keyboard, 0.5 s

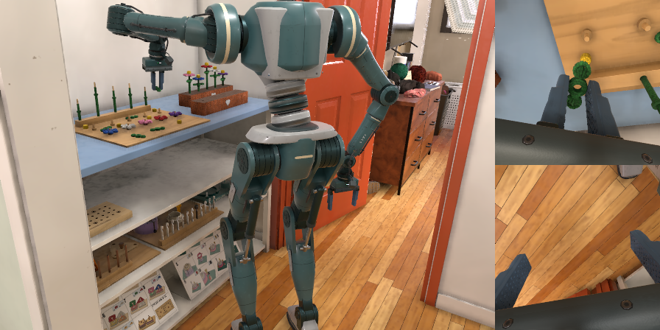R 415 781 1582, 0 100 1, -93 0 -36, 110. L -371 308 1709, -9 98 15, -86 0 -52, 20. Base. Camera 1283, 0 36 93, 100 -1 0

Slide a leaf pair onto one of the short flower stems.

L> a40 r21 w34 i2 q1 j1 x20
